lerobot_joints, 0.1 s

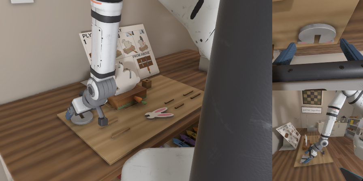R joints -38 54 115 0 -33 0, 540 379 41, 55 43 -72, -62 79 0, 100. Torso joints 582. Camera -153 210 473, 89 -4 -45, -4 -100 1
{"j1.pos": -38.2, "j2.pos": 54.1, "j3.pos": 114.6, "j4.pos": -0.1, "j5.pos": -32.8, "j6.pos": 0.2, "grip.pos": 91, "t1.pos": 582.0}

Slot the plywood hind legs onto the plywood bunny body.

{"j1.pos": -38.3, "j2.pos": 55.9, "j3.pos": 113.0, "j4.pos": 0.1, "j5.pos": -32.6, "j6.pos": -0.1, "grip.pos": 91, "t1.pos": 582.1}
